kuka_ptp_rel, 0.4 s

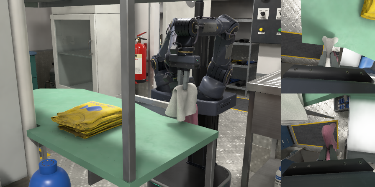R joints -64 66 -37 69 43 57 22, 441 247 880, 0 37 -93, -1 -93 -37, 10. L joints 8 39 12 51 -28 89 3, 595 316 1008, 5 0 -100, 3 -100 0, 12. Torso joints 436. Base. Camera 1520 923 1267, -72 -64 -26, -67 75 0

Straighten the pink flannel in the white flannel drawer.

R: GRIP(6.8)
L: GRIP(6.3)
